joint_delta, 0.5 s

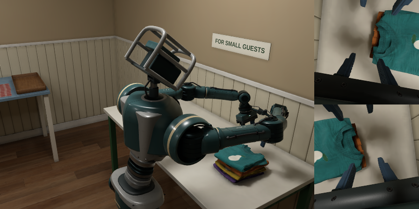R joints 92 21 -102 56 106 -68 -58, 630 -119 157, 13 24 -96, 99 -1 13, 54. L joints 89 2 -95 40 100 -72 -55, 633 1 154, 12 -23 -97, -99 2 -13, 53. Torso joints 411. Base. Camera -482 -888 874, 47 80 -38, 86 -51 0

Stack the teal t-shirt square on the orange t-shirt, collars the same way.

R568592482680475500583508 L555611494737468496639510 T501 B500500500
